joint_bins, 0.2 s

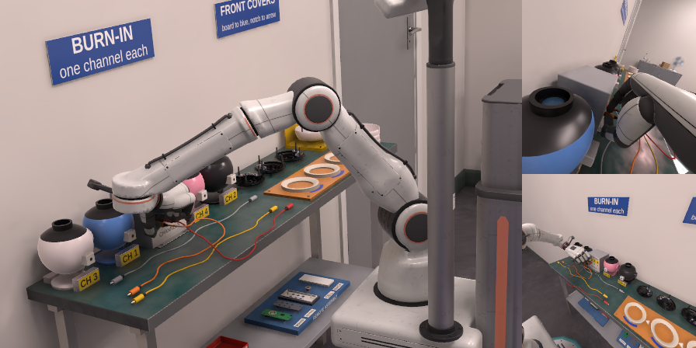R joints -41 30 85 -94 117 107, 622 186 856, 36 -33 -87, -1 -94 35, 0, tips 23 52 155, 26 79 158, 9 64 89, -14 61 79, -31 60 72. Torso joints 293. Base. Camera -492 1557 1537, 49 -82 -31, -87 -49 -7

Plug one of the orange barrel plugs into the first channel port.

127 126 133 127 125 134 3 128 126 128 128 131 128 128 128 128 128 128 128 128 128 128 128 128 128 128
